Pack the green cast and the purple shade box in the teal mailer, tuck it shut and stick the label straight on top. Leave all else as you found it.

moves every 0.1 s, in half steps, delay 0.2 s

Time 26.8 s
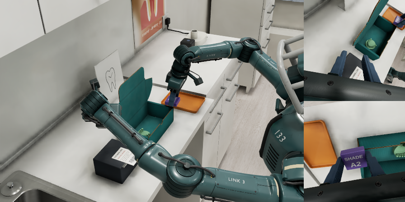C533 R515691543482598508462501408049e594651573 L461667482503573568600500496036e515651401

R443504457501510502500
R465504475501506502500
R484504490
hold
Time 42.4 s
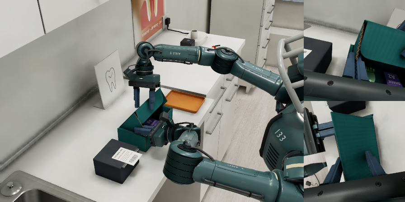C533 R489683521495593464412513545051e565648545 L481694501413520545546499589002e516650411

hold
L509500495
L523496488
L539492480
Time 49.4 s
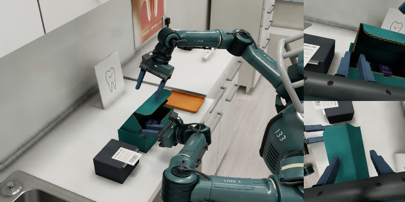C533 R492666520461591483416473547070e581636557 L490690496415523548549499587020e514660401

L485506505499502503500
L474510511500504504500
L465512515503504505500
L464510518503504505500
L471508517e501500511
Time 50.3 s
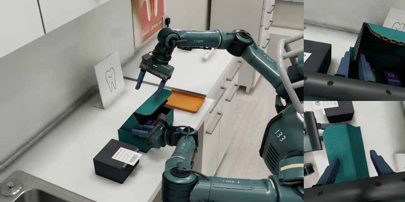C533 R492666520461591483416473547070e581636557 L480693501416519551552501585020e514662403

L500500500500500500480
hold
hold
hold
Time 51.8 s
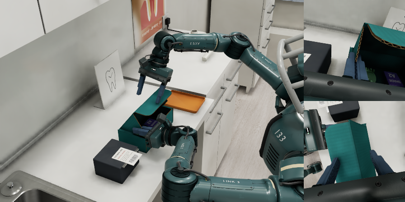C533 R493671519472593477414487549070e577639556 L480693501416519551552501585002e514662403

R495534503489500479500 L500500500
R491530505494502488500
R488526506
R488522508
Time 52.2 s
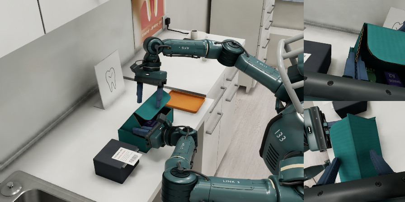C533 R493678519490594466413509549070e570644551 L480693501416519551552501585002e514662403

R490518507
R496512504
hold
R498502501
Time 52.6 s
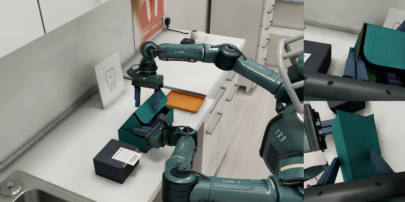C533 R491683521492593465414511550070e568647549 L480693501416518551552501585002e514662403

R498500501501500502479
hold
hold
hold
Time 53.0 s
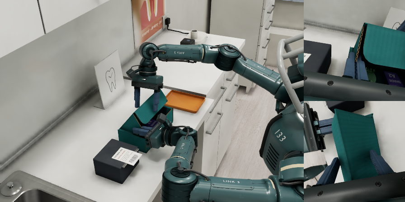C533 R491683521491593465414511550067e568647549 L480693501416519551552501585002e514662403

hold
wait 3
L497500499498498501512
hold
hold
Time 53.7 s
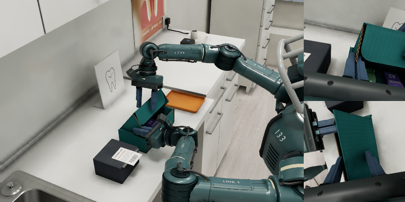C533 R490683521490593466414510550050e569647550 L480694501416519552553500585002e514662403

hold
L509500495
L522498486
L543496474500500500510
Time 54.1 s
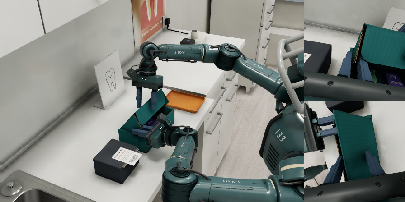C533 R491683521491593466414510550050e569647550 L480693501416519551552501586014e514662403

L562492459e499492476
R501504497503500501500 L559490448489506510500e501480462
R503508496506500508500 L530488440474516524500e505468439
R507512496511500517500 L504490437463522534500e510460423
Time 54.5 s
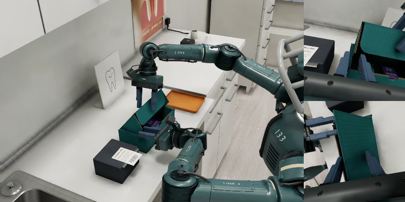C533 R491683521491593466414510550050e569646550 L489692496416519551552501585024e513662399

R507514496514500524500 L492492439459526539500e518462415
R510516497516500528500 L489496438460526540500e523468408
R511518495517500529500 L486502437460526540500
R511520495517500529500 L485506440462524540500e532504403
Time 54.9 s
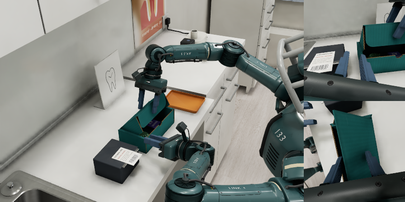C533 R492685520479594473414495551050e574645556 L493690482421513560560533572024e516654384

R509524495517498529500 L487508444463524537500e537532401
R507522496515498526500 L490508454469520531500e536538417
R504518496512500519500 L492504471478514522500e527522444
R503510496505500511500 L495504485488508511500e515510477
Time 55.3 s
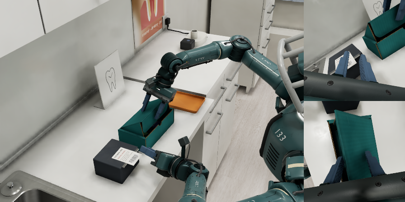C533 R494689519458590486418469548050e583644563 L490691469430510571557568546024e523655363

R502504499 L496502493496502504500
hold
hold
R500502500
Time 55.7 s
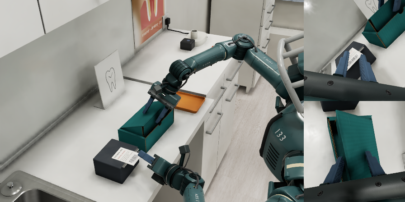C533 R495691519449585491422458546050e585644565 L489692465434510575551579534024e527658355

R502502499500500496500 L498500496497502504500
R502502499495500489500 L495502489491506509500
R504504498488500481506 L489504479482510518500e520508470
R504506496485500474500 L485506470472516530500e530514458
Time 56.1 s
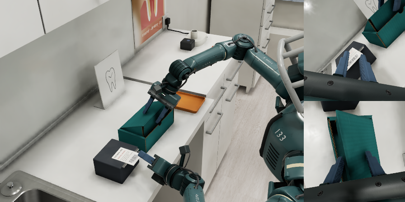C533 R495691518450586491421459546050e585644565 L489692465435510575550580533024e527658354

R507508492483502471513 L479510463467520537500
R508508489482502469500 L474510466463522539500
R506508490482502469500 L476508474468518534500e520510478
R504510491480502470500 L481506485477512525500e512510485
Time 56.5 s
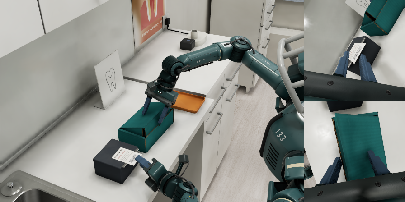C533 R496692518465592482416478550065e581645563 L486693459441511580535593513024e533660347

R502512495482500473500 L487504493487506513500e504504496
R501514497486500478500 Le500498500
R499514498493500486500
R499516498
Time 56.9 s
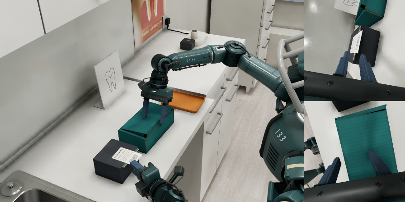C533 R497693516485594469415503552065e576649559 L482694455447515583516598492024e536661343

R501516497
R501510497497500499500
hold
hold
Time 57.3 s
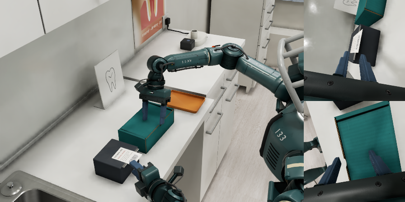C533 R497695516490594467415509552065e574650557 L482694455447515583516598492024e536661343

R498494501
R494476505501500497460
R477458521505500502460
R463448534511498504460
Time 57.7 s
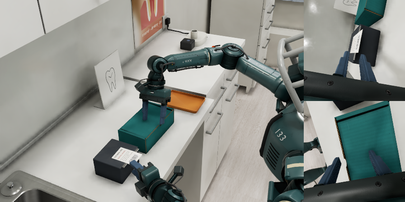C533 R497694516490594466415510552065e574650557 L482694455447515583516598492024e536661343

R452454547513500504460
R450462548513500504460
R460470540511500504464
R473476527508500503500
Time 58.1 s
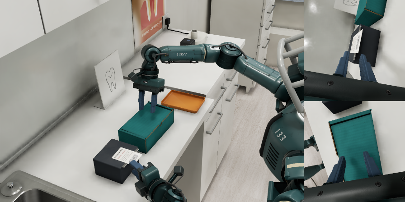C533 R490685523488595472415505552036e569646550 L482694455447515583516598492024e536661343

R487488513505500502500
hold
hold
hold
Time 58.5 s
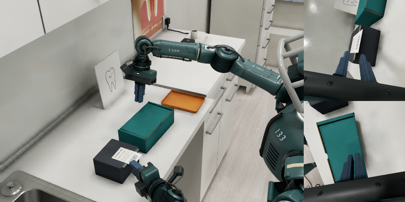C533 R484680529487597478415500552000e564644541 L482694455447515583516598492024e536661343

L501502511
L503504523
L502506535
L501504542501502502500
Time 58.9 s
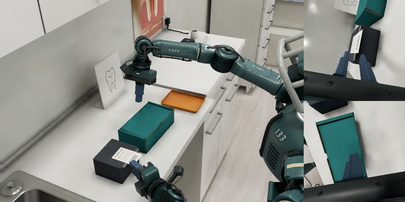C533 R484680529487597478415500552000e564644541 L482694456447515583516598492024e535660344

L502502539
L501500529500500500500
L501500515
hold
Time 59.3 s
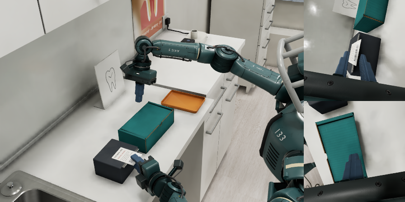C533 R484680529487597478415500552000e564644541 L482695464447515584515599492024e529660351

R500500500
L502500499500500500476
hold
hold
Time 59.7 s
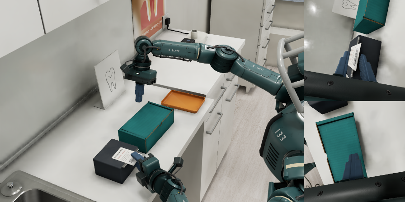C533 R484680529487597478415500552000e564644541 L482695466447515584516598492024e528659353

hold
hold
hold
hold
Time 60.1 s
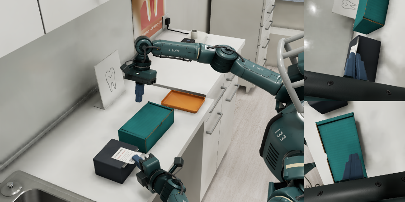C533 R484680529487597478415500552000e564644541 L482695466447515584516598492000e528659353

hold
L498486501
L499472503e503474501
L505456518499500498500e498456514
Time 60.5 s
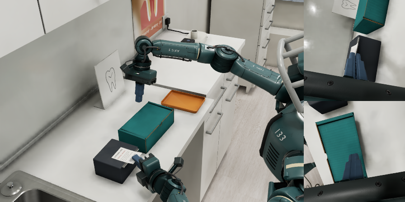C533 R484680529487597478415500552000e564644541 L483695466447515584515598492000e528659353

L510446538498500496500e492440533
L517456561496502493500e484434557
L521472577496502493500e478440576
L523486585496502493500e476450586
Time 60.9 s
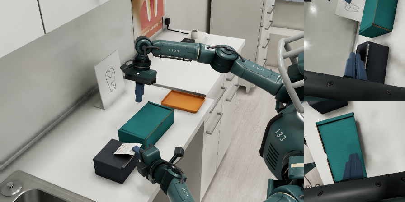C533 R484680529487597478415500552000e564644541 L483687470448516584517598491000e527650356

L524494587495502491500e479460591
L525500586495502491500e485464590
L525504586495504491500e491470592
L524506587495504491500e494476590
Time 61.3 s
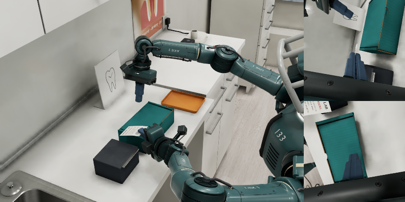C533 R484680529487597478415500552000e564644541 L488683487450522584523597488000e523639374

L525510584496502493500e498484589
L525516584496502493500e500492589
L524520578496502493500e503498581
L517524556497502495500e502506562
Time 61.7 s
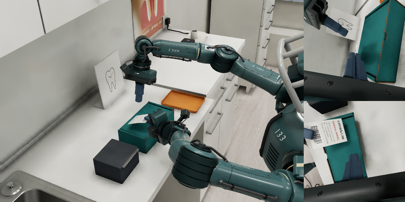C533 R484680529487597478415500552000e564644541 L493684506454528584528594484000e521633394

L510524533498502496500e498514537
L503516514
hold
hold
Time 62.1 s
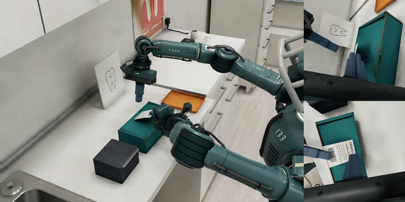C533 R484680529487597478415500552000e564644541 L497689519456532584532593481000e522634408

R501514493 L501506497
R501530484500498500500 L501514497
R502546477 L500518500
R503554476 L500516500
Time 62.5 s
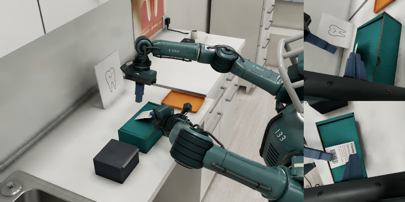C533 R484681529487597478415500552000e564645542 L497690519456532584532593481000e521635408

R503552483e505512515 L500510500
R502544495
R499532498
R500520500
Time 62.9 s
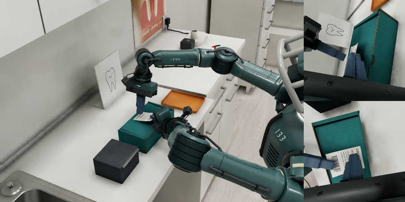C533 R484692524487597478414500552000e565648546 L497694519456532584532593481000e520638409

R500512500
hold
hold
L500500500500500500516
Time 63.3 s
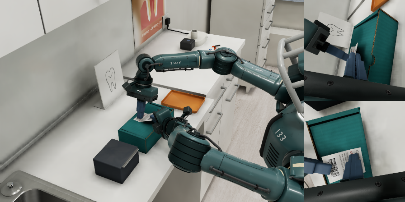C533 R484695524486597478414500552000e565649547 L497694519456532584532593481000e520638409

hold
hold
hold
L504498494
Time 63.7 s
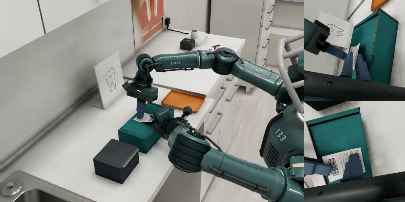C533 R484695524486597478414500552000e565649547 L497694519456532584532593481013e520638409

L509494482
L517486462
L528474441
R500504500 L532460430
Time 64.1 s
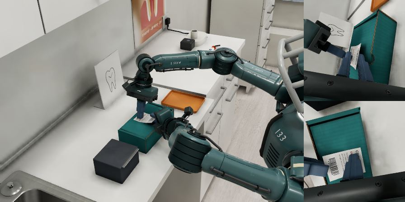C533 R484695524486597478414500552000e565649547 L498693517456532584532593481016e520637407

R502492499 L533450432e532444435
R511484495 L528450445e536446446
R524480486 L520464463e526466462
R528494484 L510480479e513482478
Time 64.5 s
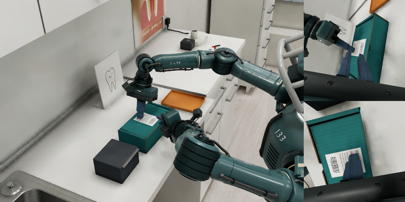C533 R484695524487597478414500552000e565649546 L505685503456532584532593481016e524629393

R521514487 Le505492493
R512522494
R507520496
hold
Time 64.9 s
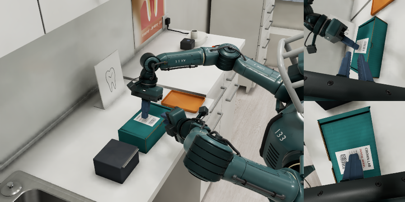C533 R489694521487597478414500552000e569647551 L508679498456532584532593481016e528624388

R501508497499498498500 L500500500
R501502497 L500500500
R503492496
R512484492
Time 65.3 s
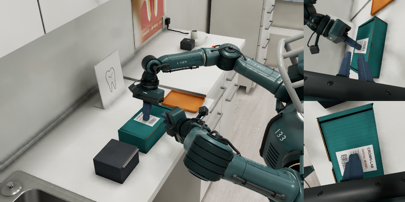C533 R490696521486597478414500551000e570648552 L508679498456532584532593481016e528624388

R524482486
R528494484
R521512487
R514522493
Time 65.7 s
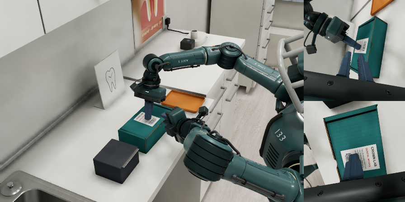C533 R493693519487597478414500551000e571646553 L508679498457532584532593481016e528624388

R507520496
R502512499
hold
hold
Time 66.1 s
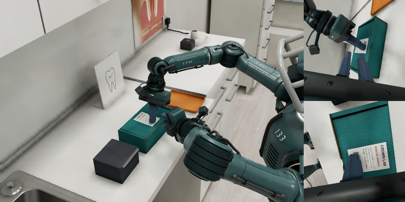C533 R496696517487597478414500551000e573647556 L508679498457532584532593481016e528624388

hold
R502492499 L500500500499500498540
R505474502500500500540 L500500500499500498540
R520444512500500500540 L500500500500500500539
R538426526500500500540
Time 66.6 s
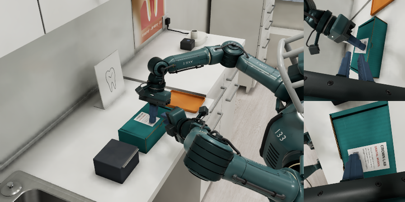C533 R496695517487597478414500551000e573647556 L508679498457533584533593481021e528623388

R548422534500500500540
R554432536500500500538
R543448528
R526466516
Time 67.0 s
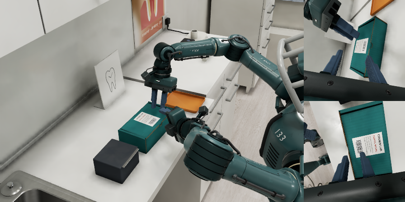C533 R503681522487597478414500551031e580641560 L508679498457532584533593481057e528623388

R511484508499500498500
R504494503
hold
hold
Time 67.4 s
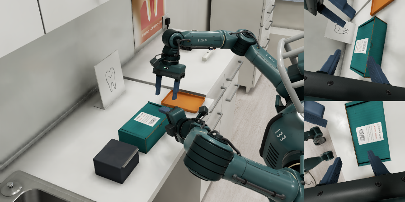C533 R510673526487597478414500551060e586638563 L508679498457532584533593481060e528623388

hold
hold
hold
hold
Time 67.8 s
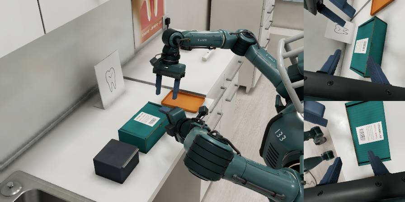C533 R510673526487597478414500551060e586638563 L508679498457533584533593481060e528623388

hold
hold
hold
hold
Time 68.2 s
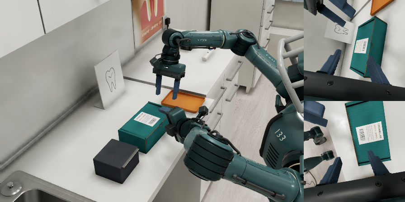C533 R510673526487597478414500551060e586638563 L508679498457533584533593481060e528623388

done
